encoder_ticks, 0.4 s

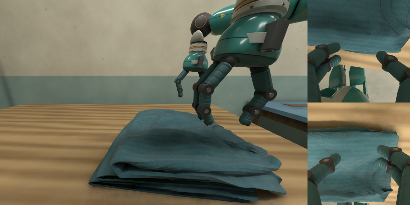R joints 97 85 -68 101 -80 85 -31, 511 -322 144, 3 7 -100, -34 -94 -8, 59, tips 0 -39 145, 12 37 147, -12 38 146. L joints 141 0 -88 76 -67 80 -8, 303 -224 144, 5 9 -99, -34 -94 -10, 59, tips 0 38 145, 12 -38 147, -12 -38 147. Torso joints 413. Base. Head -22 14. Camera 186 -35 213, 90 -36 -24, -37 -93 0
3147,3013,1273,3193,1142,3012,1693,59,0,-39,145,12,37,147,-12,38,146,3647,2045,1046,2912,1291,2959,1952,59,0,38,145,12,-38,147,-12,-38,147,413,0,0,2048,1798,2207

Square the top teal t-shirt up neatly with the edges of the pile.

3147,3014,1273,3193,1142,3012,1691,60,0,-39,145,12,38,147,-12,38,146,3647,2043,1046,2910,1291,2959,1951,60,0,38,145,12,-38,146,-12,-38,147,413,25,63,2047,1798,2208
